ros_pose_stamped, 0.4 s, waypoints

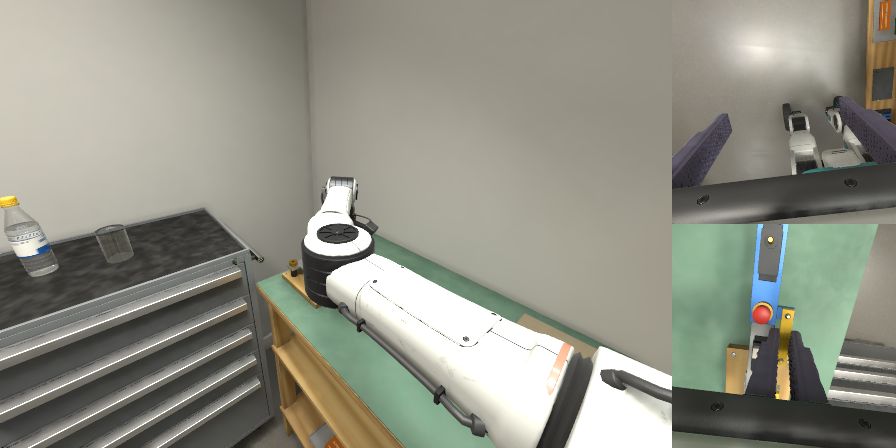R 592 -445 107, 3 1 -100, 1 100 1, 12. L 409 163 319, 0 0 -100, 0 -100 0, 128. Base. Head -40 25. Camera 141 -59 560, 70 -58 -42, -64 -77 0
right_pose: {position: {x: 0.5917, y: -0.4451, z: 0.1070}, orientation: {x: 0.006, y: 1.000, z: 0.003, w: 0.013}}
right_gripper: {position: 0.0118}
left_pose: {position: {x: 0.4093, y: 0.1634, z: 0.3187}, orientation: {x: 1.000, y: 0.001, z: 0.000, w: 0.000}}
left_gripper: {position: 0.1280}
base: {forward: 0.0000, left: 0.0000, turn_left: 0.000}
head: {pan: -0.696, tilt: 0.437}

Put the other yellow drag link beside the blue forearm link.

right_pose: {position: {x: 0.5917, y: -0.4459, z: 0.1061}, orientation: {x: 0.003, y: 1.000, z: 0.003, w: 0.013}}
right_gripper: {position: 0.0268}
left_pose: {position: {x: 0.4093, y: 0.1633, z: 0.3187}, orientation: {x: 1.000, y: 0.001, z: 0.000, w: 0.000}}
base: {forward: 0.0002, left: 0.0000, turn_left: 0.000}
